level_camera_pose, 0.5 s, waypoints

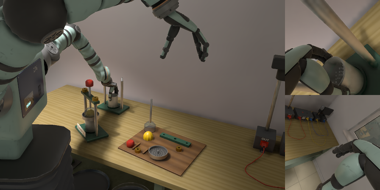R 109 165 657, 0 100 0, 100 0 1, 81, tips 13 -10 103, 18 89 104, 3 90 105. L -153 645 1477, 1 100 0, -37 0 -93, 55, tips 13 -4 104, 20 -71 105, 5 -72 105. Base. Camera 723, 2 39 92, 100 -4 0
R527541414500600500600500501081t500500500i500500500m500500500 L462661619501600500463500407055t500500500i500500500m500500500 B500500500

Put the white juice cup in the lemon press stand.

L462661619500600500463500407081t500532487i499463485m499465488
